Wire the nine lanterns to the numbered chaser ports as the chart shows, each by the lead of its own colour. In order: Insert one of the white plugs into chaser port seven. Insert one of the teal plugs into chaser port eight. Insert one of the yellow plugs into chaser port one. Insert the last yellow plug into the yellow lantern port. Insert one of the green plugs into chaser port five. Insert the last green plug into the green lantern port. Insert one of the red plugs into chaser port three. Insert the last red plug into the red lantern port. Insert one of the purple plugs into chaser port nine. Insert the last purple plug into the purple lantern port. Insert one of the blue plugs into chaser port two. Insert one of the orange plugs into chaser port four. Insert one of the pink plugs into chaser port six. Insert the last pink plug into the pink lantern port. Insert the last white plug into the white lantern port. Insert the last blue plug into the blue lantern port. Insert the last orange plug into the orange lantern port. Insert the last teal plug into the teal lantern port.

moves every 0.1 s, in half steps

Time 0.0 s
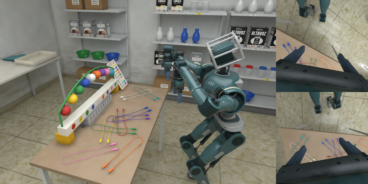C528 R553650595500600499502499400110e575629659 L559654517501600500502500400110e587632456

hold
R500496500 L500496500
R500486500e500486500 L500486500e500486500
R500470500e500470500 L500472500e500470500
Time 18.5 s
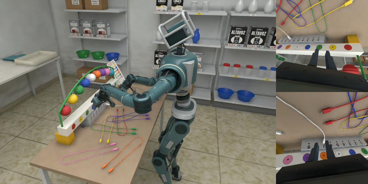C528 R455702604443582497505500400022e539685646 L428678525456582536436500423023e504624452

R587504529499430498500e573496609
R584506527499428498500
R583508528499428498500
R581510529500426500500
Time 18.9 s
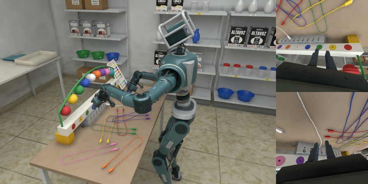C528 R472703610452582470553500415022e554682667 L428678525456582536436500423023e504624452

R579508529498426501500
R578508527497426499500
R579508529499424498500
R577508530499424498500
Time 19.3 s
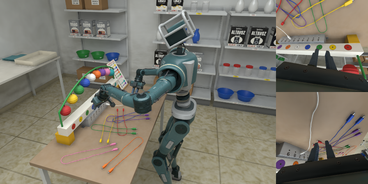C528 R488704616474582450589501454022e565673682 L428678525456582536436500423023e504624452

R577506532497424499500
R580506533497426499500
R583508534498426501500
R584508534500428500500
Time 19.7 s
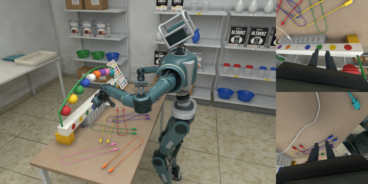C528 R505706623503582443600501506022e570666689 L428678525456582536436500423023e504624452

R585508536499428498500
R588506539499430498500
R589508541499434498500
R588508539500440500500
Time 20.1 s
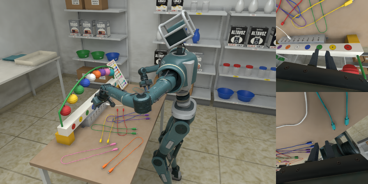C528 R524708631530582451585500553022e573661692 L428678525456582536436500423023e504624452

R576508532500454500500
R562506528500468500500
R542504518499484498500
R524502509499494498500
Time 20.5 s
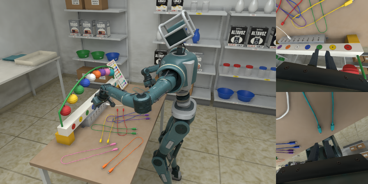C528 R535709635539582458573500568022e579657695 L428678525456582536436500423023e504624452

R509500503
hold
hold
R494512502
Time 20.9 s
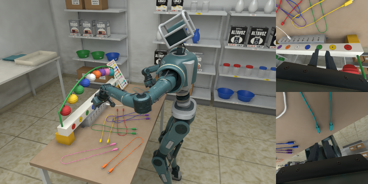C528 R536709636539582458573500569022e580657695 L428678525456582536436500423023e504624452

R491528505500502500500
R487544506500504500500
R487552506500506500500
R492548502
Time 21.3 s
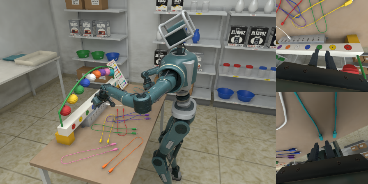C528 R533718637538582457575500566022e579660694 L428678525456582536436500423023e504624452

R496538501
R500524500
R500514500501500502478
hold
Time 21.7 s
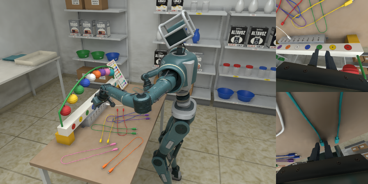C528 R533723637538582457575500566012e579662692 L428678525456582536436500423023e504624452

hold
hold
R500498500
R497486499
R491472497500504500500
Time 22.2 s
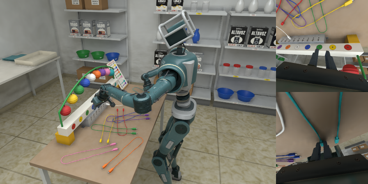C528 R533722637538582457575500566011e579662693 L428678525456582536436500423023e504624452

R476452491500516500500
R462442485499530498500
R442448477500548500500
R429462468500564500500
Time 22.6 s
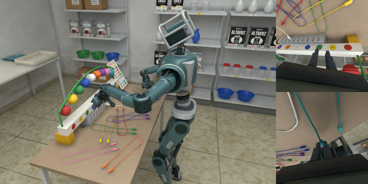C528 R525711634528582450587500549011e578660694 L428678525456582536436500423023e504624452

R421478464500572500500
R419490465500574500500
R420496467500576500500
R423498468500578500500
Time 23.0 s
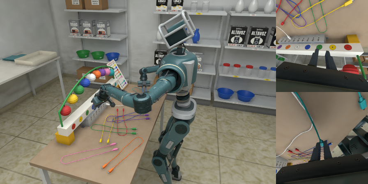C528 R509708627499582443600500498011e577663692 L428678525456582536436500423023e504624452

R423496470501580502500
R424496472501580502500
R426496471500580500500
R426498471502580499500
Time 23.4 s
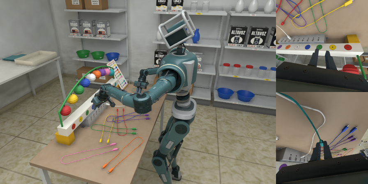C528 R493707621468582453582500443011e574670687 L428678525456582536436500423023e504624452

R426496473502578499500
R427496475501578502500e453566420
R425496476501578502500
R424498474502578499500
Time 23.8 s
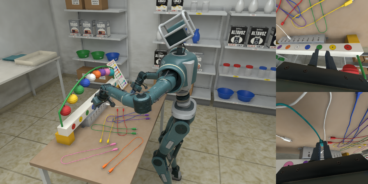C528 R477707615447582477539500408011e564683671 L428678525456582536436500423023e504624452

R418496474502578499500
R417498472502576499500
R414502475503566501500
R414510480503556501500
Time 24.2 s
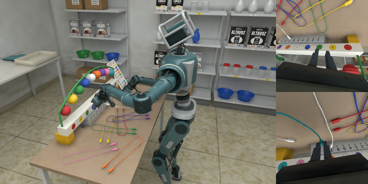C528 R459706610443582507487500401011e547688648 L428678525456582536436500423023e504624452

R420520492500536500500
R428528504500518500500
R443532512500506500500
R458528514
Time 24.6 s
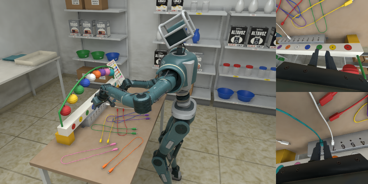C528 R446711609445582517470500405011e537685638 L428678525456582536436500423023e504624452

R473520509
R485510505
R494504502
hold
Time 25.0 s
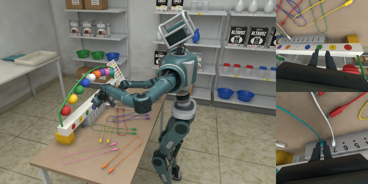C528 R440714611445582517469500405011e535684637 L428678525456582536436500423023e504624452

hold
R501502502
R497502503
R493502504
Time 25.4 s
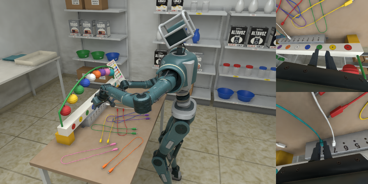C528 R440714611445582517470500405011e535684637 L428678525456582536436500423023e504624452

R487500504
R485500505
R483500506
R483500506
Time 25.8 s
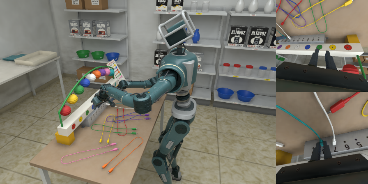C528 R437714612446582517470500405011e533682637 L428678525456582536436500423023e504624452

R481500506
R477500507
R480500509
hold
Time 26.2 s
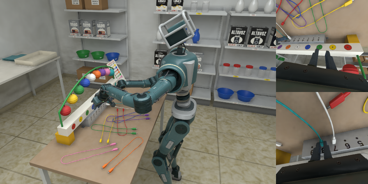C528 R435714612447583517470500405011e531681636 L428677525456582536436500423023e504624452

R495500504
R504500501
R506500500
hold
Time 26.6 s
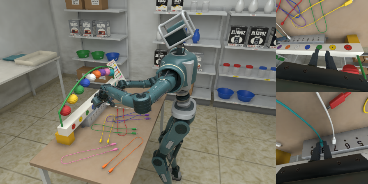C528 R435714612445582517470500405011e532682636 L428678525456582536436500423023e504624452

hold
hold
R504500501500500500514 L504508492500488500500
R504500501500500500511 L510518484500472500500
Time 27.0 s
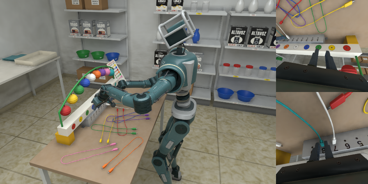C528 R436714612445582517470499405021e532682636 L428679524454582533441500419023e504624451

L517530474500450500500
R502498499 L519536469500434500500
R510488497e501498508 L519538467501426502500
R523472495 L517536469501424502500
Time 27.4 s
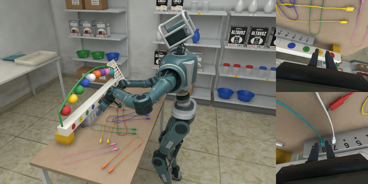C528 R437712612445582517470500405022e533682637 L432686518444582509484499401023e504626451

R539450498 L518534471502422499500
R554436506501496497500 L519532469502420499500
R560434531501494497500 L520530470500422500500
R561438560499490498500 L521530472500422500500e456520539
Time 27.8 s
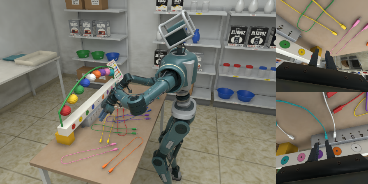C528 R447701614445582516472500404022e537684643 L436692512446582481533500406023e497630457

R556452589500488500500 L521532472500422500500e457516541
R549462606500484500500 L521532472501422502500e464524539
R548466615499482498500 L522532472500422500500e468524538
R546466617499482498500 L525534473500422500500
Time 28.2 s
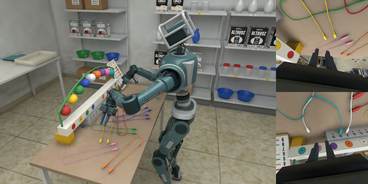C528 R459691638443582509485500401022e548683660 L441700505468582452583500444023e490635465

R546468617500482500500 L526536471500422500500
R548468615502482499500 L528538470502428499500
R548468615502482499500 L526538471500440500500
R548468617500482500500 L525536473500454500500
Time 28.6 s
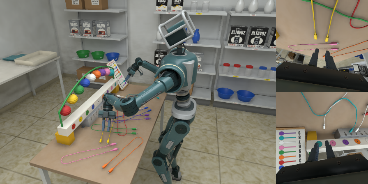C528 R469684662443582501498500400022e562677678 L447708499494582443599500489023e487640469

R545470614499484498500 L517526480500474500500
R543470606499488498500 L509516489
R535474590500492500500 L503508495
R529480570500494500500 L501502497500500500500
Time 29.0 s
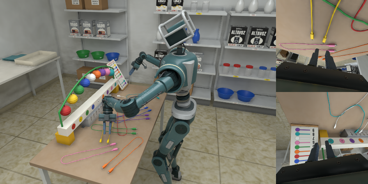C528 R478678683443582496506500400022e575668688 L448711497498582443600500497023e488642469

R519488546
R511494526 L500500500
R503498510
hold
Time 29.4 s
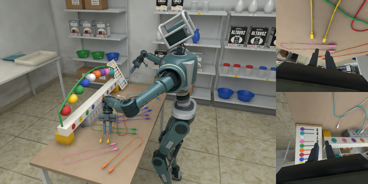C528 R480677688443582496507500400022e579666690 L448710497499582443600500497023e488642469

hold
hold
L502512499
L501528497
L503544497500498500500
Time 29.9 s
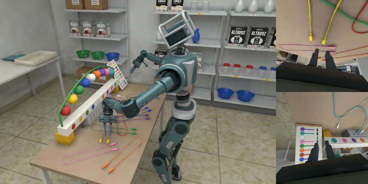C528 R480677688443582496507500400022e579666690 L449714496499582442600500497023e488643469

L504552499
L504548499e495512512
L500538500
L498522501
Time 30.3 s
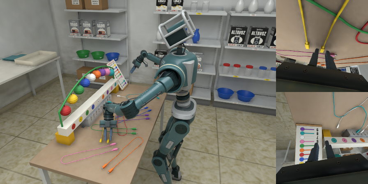C528 R480677688443582496507500400022e579666690 L449723496499582442600500498023e487646472

L500514500500500500477
hold
hold
hold
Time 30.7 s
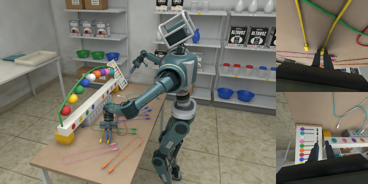C528 R480677688443582496507500400022e579666690 L449725496499582442600500498011e487647472

L500498500
L499486503
L496472508500504500500
L491454518500518500500
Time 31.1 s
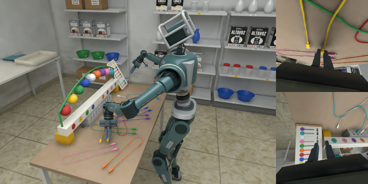C528 R480677688443582496507500400022e579666690 L449721497498582442600500496011e487646472

L488444527500536500500
L481448540500556500500
L479460547500570500500
L477474554500576500500
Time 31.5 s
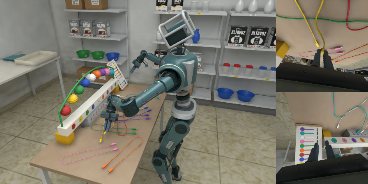C528 R480677688443582496507500400022e579666690 L445711506474582449589500454011e487641470

L478484555498578501500e501482491
L478490555498578501500e505484488
L480492557500578500500e509482482
L481494559500580500500
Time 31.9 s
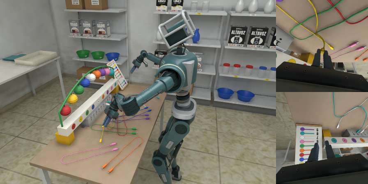C528 R480677688443582496507500400022e579666690 L440709518450582471549500413011e488638467

L481494559500580500500
L479496559500578500500
L478496562500578500500
L471500566500572500500e496488501
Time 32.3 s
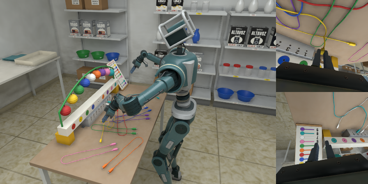C528 R480677688443582496507500400022e579666690 L436708531443582503495500400011e491636464

L462506565500560500500e483488514
L455518555500540500500
L450526541500520500500
L452528528
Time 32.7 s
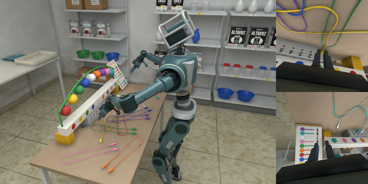C528 R480677688443582496507500400022e579666690 L426712542445582517470500405011e486636469

L459524517
L475518508500500500500
L487510504
L494504502
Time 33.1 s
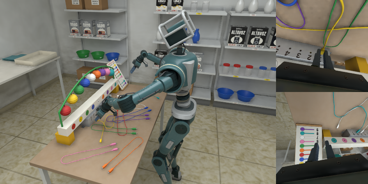C528 R480677688443582496507500400022e579666690 L421715543445582517470500405011e483638474

hold
hold
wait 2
L492504501
L484508503
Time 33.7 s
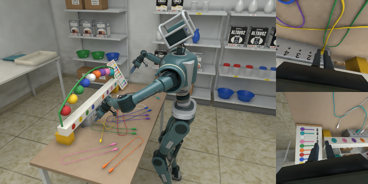C528 R480677688443582496507500400022e579666690 L420716543445582517470500405011e483638475

L481506506
L483502506
L483500506
L483500506
